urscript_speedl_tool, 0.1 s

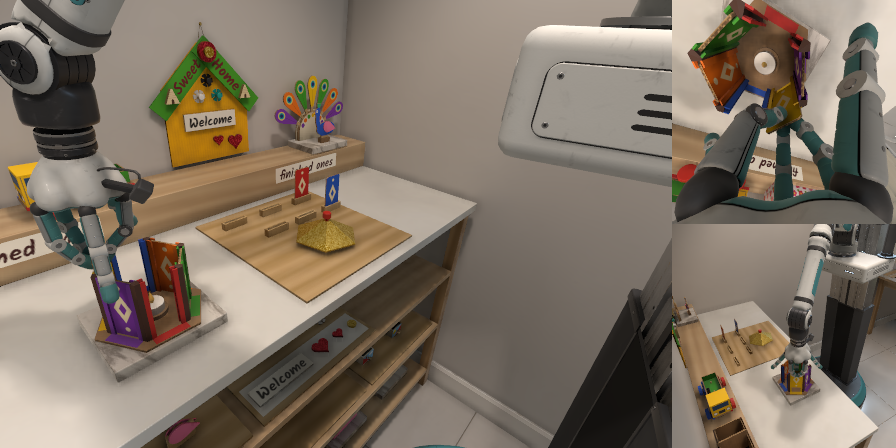R -317 296 434, -3 100 1, -94 -2 -33, 1, tips 0 -7 146, 98 -32 141, 6 7 147, -6 6 147, -97 -32 142. Base. Camera 435, 3 46 89, 100 -6 0

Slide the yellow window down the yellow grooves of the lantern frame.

speedl(in_tool([0.005, -0.005, 0.054, 0.00, 0.00, 0.00]), a=5)
rq_move(255)
set_thumb([0.000, 0.000, 0.000])
set_index([0.000, 0.000, 0.000])
set_middle([0.000, 0.000, 0.000])
set_ring([0.000, 0.000, 0.000])
set_little([0.000, 0.000, 0.000])
set_base([0.000, 0.000, 0.00])
